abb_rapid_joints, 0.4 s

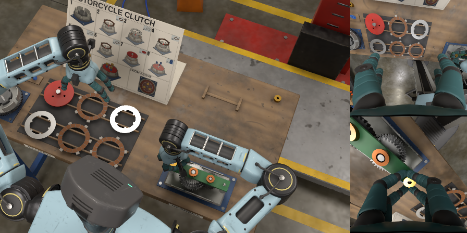R joints 87 38 -88 123 -92 91 137, 361 -85 92, 0 0 -100, -61 79 0, 0, tips 19 -10 131, 19 2 129, -19 7 131, -19 -7 130. L joints 126 48 -97 99 -63 105 -36, 432 199 308, 0 0 -100, 0 -100 0, 112, tips 19 66 131, 19 -66 131, -19 -66 131, -19 66 131. Torso joints 691. Base. Camera -135 -223 1466, 43 12 -90, 29 -96 1
T_ROB_R: MoveAbsJ [86.9,38.4,-88.1,123.3,-92.3,91.5,137.2], vmax, fine, tool0;
T_ROB_R: g_MoveTo 0.0;
T_ROB_R: Set_thumb [18.9,-10.2,131.1];
T_ROB_R: Set_index [18.6,2.1,129.4];
T_ROB_R: Set_middle [-18.6,6.6,130.7];
T_ROB_R: Set_ring [-18.6,-7.4,129.6];
T_ROB_L: MoveAbsJ [126.3,47.7,-97.3,99.5,-62.6,104.9,-36.0], vmax, fine, tool0;
T_ROB_L: g_MoveTo 111.7;
T_ROB_L: Set_thumb [18.6,66.1,131.0];
T_ROB_L: Set_index [18.6,-66.1,131.1];
T_ROB_L: Set_middle [-18.6,-66.1,131.1];
T_ROB_L: Set_ring [-18.6,66.1,131.0];
Set_torso [690.6];
Set_base [0.0,0.0,0.0];

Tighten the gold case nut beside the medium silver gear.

T_ROB_R: MoveAbsJ [89.3,38.0,-88.9,122.6,-90.2,91.0,166.4], vmax, fine, tool0;
T_ROB_R: g_MoveTo 0.2;
T_ROB_R: Set_thumb [18.9,-8.1,130.0];
T_ROB_R: Set_index [18.6,2.0,129.3];
T_ROB_R: Set_middle [-18.6,2.5,129.3];
T_ROB_R: Set_ring [-18.6,-5.9,129.3];
T_ROB_L: MoveAbsJ [126.8,46.9,-97.0,97.9,-62.1,105.9,-36.5], vmax, fine, tool0;
Set_torso [681.9];
Set_base [0.1,0.0,0.0];
